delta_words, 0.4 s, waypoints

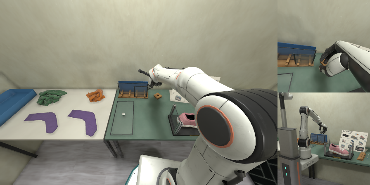R 102 516 632, -20 96 17, 47 -6 88, 15, tips 21 48 176, 33 85 178, 8 85 178, -14 57 94, -30 55 84. Base. Camera 763, 0 68 73, 100 0 0

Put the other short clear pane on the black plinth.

R left 70 down 14 away 95 tipaway 2 ccw 22 tipleft 4 close 1t500500500i500500500m500500500r500500499l500500500 B500500500
